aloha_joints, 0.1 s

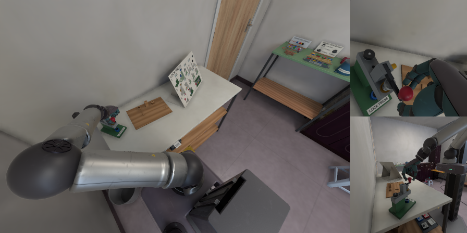R joints -61 51 -57 100 25 23 37, 590 107 174, 2 -1 -100, 84 -54 3, 33, tips 15 23 124, 24 71 126, 6 71 125, -10 42 64, -22 40 58. Torso joints 728. Base. Camera -1 108 805, 46 -39 -80, -65 -76 0
[-1.059, 0.893, -1.002, 1.749, 0.435, 0.401, 0.642, 0.34, 0.015, 0.023, 0.124, 0.024, 0.071, 0.126, 0.006, 0.071, 0.125, -0.010, 0.042, 0.064, -0.022, 0.040, 0.058, 0.728, 0.000, 0.000, 0.000]

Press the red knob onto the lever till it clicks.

[-1.060, 0.874, -1.012, 1.740, 0.426, 0.429, 0.636, 0.34, 0.015, 0.024, 0.124, 0.024, 0.072, 0.126, 0.006, 0.071, 0.125, -0.010, 0.042, 0.064, -0.022, 0.040, 0.058, 0.728, 0.000, 0.000, 0.000]
